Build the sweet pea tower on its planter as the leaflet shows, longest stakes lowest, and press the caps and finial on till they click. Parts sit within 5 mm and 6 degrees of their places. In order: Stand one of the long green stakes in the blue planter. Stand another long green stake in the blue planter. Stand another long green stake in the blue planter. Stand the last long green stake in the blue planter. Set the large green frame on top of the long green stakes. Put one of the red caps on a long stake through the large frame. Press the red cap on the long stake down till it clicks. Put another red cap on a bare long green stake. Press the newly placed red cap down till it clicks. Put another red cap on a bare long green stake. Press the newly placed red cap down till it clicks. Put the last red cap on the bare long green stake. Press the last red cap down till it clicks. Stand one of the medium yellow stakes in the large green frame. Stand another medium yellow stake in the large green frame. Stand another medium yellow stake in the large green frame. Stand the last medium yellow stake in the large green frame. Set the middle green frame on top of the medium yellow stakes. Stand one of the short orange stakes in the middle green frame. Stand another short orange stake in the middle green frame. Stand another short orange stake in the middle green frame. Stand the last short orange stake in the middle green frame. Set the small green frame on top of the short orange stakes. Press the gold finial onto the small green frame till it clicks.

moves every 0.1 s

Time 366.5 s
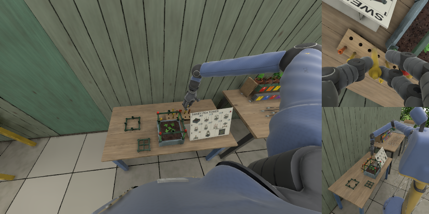C550 R564682409500600501418501442011t500485677i515525678m485512679e645548356

R477463464e501486498
R476464463e498485500
R476467460499500499500e497488501
R474471459e496488503
R473479456
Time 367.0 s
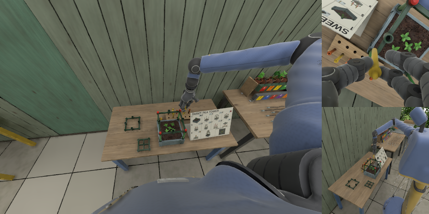C550 R551663388501600501418502442011t500485677i515525678m485512679e645539356

R471484454
R471491453e484497511
R470496452e477485515
R471500453e472486517
R472501456e473496517
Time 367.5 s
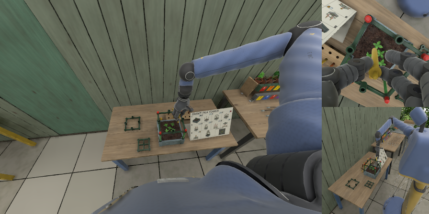C550 R536659363502600501418502442011t500485677i515525678m485512679e633533364

R477502463
R484503473
R491508483
R495510492
R497506497
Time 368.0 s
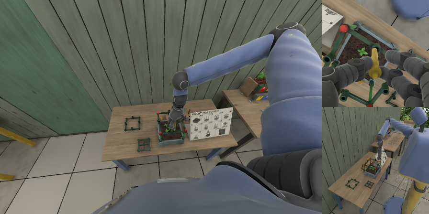C550 R529663351501600500418501442011t500485677i515525678m485512679e624536370

hold
hold
hold
hold
hold
R500501499500500502500
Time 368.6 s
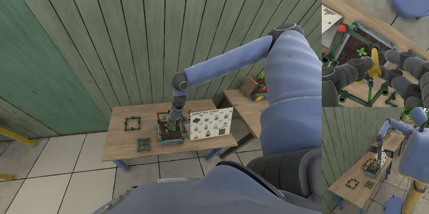C550 R529663351501600500419501442011t500485677i515525678m485512679e624537370

R500503499500501503500
R500504499
R499504499500500501500
R498504499
R499504498
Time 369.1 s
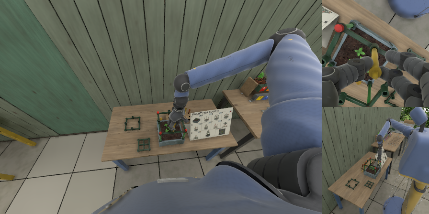C550 R528666351498600500418498443011t500485677i515525678m485512679e627539369

R499504498
R499503498
R500503499
R500504499
R499504498
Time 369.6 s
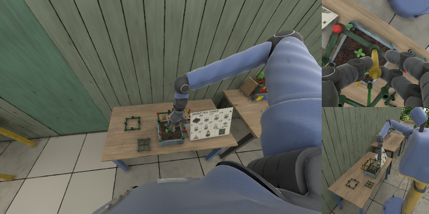C550 R529669351498600500418498443011t500485677i515525678m485512679e627542369

R498503498
R499503499e500502499
R499504499e501501499
hold
R499499499t500501499m500498498
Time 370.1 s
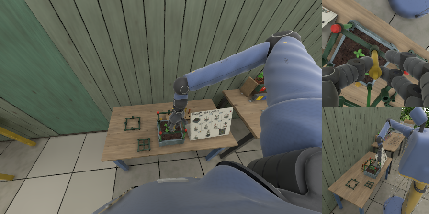C550 R529671351498600500418498443011t500485677i515525678m485512679e626542369

R500499499m500497497
Rt500502498m500496496
Rt500504498m500493496
Rt500506498m500490496
Rt500507498m500488496
